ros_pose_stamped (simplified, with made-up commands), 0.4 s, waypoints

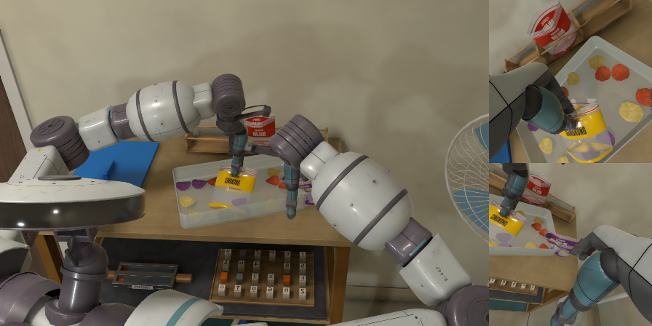R 656 -226 188, 0 0 -100, 100 0 0, 119, tips 21 -14 152, 30 130 154, 6 130 155. L 800 4 108, -34 -7 -94, -88 -34 35, 0, tips 16 -46 154, 25 -63 155, 9 -55 81. Camera -256 -485 947, 75 33 -58, 38 -93 -4
right_pose: {position: {x: 0.6559, y: -0.2260, z: 0.1882}, orientation: {x: -0.707, y: -0.707, z: 0.000, w: 0.000}}
right_gripper: {position: 0.1190}
right_thumb: {thumb_x: 0.0213, thumb_y: -0.0135, thumb_z: 0.1519}
right_index: {index_x: 0.0300, index_y: 0.1296, index_z: 0.1536}
right_middle: {middle_x: 0.0057, middle_y: 0.1302, middle_z: 0.1545}
left_pose: {position: {x: 0.7995, y: 0.0037, z: 0.1084}, orientation: {x: 0.808, y: -0.561, z: -0.123, w: 0.130}}
left_gripper: {position: 0.0000}
left_thumb: {thumb_x: 0.0159, thumb_y: -0.0455, thumb_z: 0.1544}
left_index: {index_x: 0.0252, index_y: -0.0632, index_z: 0.1546}
left_middle: {middle_x: 0.0087, middle_y: -0.0551, middle_z: 0.0810}

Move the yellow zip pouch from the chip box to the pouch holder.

right_pose: {position: {x: 0.6557, y: -0.2258, z: 0.1884}, orientation: {x: -0.707, y: -0.707, z: 0.000, w: 0.000}}
left_pose: {position: {x: 0.7719, y: -0.0021, z: 0.1470}, orientation: {x: 0.820, y: -0.570, z: -0.041, w: 0.042}}
left_thumb: {thumb_x: 0.0220, thumb_y: -0.0572, thumb_z: 0.1517}
left_index: {index_x: 0.0263, index_y: -0.0556, index_z: 0.1520}
left_middle: {middle_x: 0.0088, middle_y: -0.0551, middle_z: 0.0810}
